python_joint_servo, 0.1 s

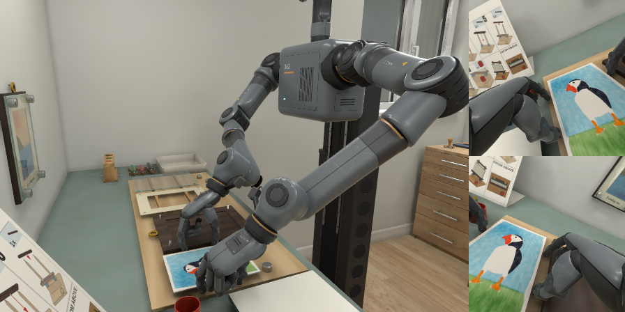R joints 50 -2 -81 63 10 -65 106, 542 203 27, 2 24 -97, 99 -15 -2, 41, tips 17 6 124, 27 83 125, 6 44 74, -13 40 66. L joints 27 80 -70 97 32 -16 76, 546 378 28, 0 -23 -97, -99 -11 2, 39, tips 17 -8 123, 27 -84 125, 6 -44 75, -13 -40 66. Torso joints 729. Base. Camera 735 886 425, -38 -89 -23, -92 39 0
right.servo_j([0.879, -0.027, -1.406, 1.104, 0.181, -1.127, 1.847])
right.gripper.move(0.041)
right.move_thumb(0.017, 0.006, 0.124)
right.move_index(0.027, 0.083, 0.125)
right.move_middle(0.006, 0.044, 0.074)
right.move_ring(-0.013, 0.040, 0.066)
left.servo_j([0.478, 1.393, -1.220, 1.696, 0.559, -0.275, 1.334])
left.gripper.move(0.039)
left.move_thumb(0.017, -0.008, 0.123)
left.move_index(0.027, -0.084, 0.125)
left.move_middle(0.006, -0.044, 0.075)
left.move_ring(-0.013, -0.040, 0.066)
torso.move(0.729)
base.move(0.000, 0.000, 0.000)

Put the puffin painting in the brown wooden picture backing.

right.servo_j([0.878, -0.029, -1.407, 1.102, 0.179, -1.127, 1.849])
right.move_index(0.027, 0.082, 0.125)
right.move_ring(-0.013, 0.040, 0.065)
left.servo_j([0.470, 1.392, -1.214, 1.697, 0.551, -0.276, 1.339])
left.move_middle(0.006, -0.044, 0.074)
base.move(0.000, 0.000, 0.001)
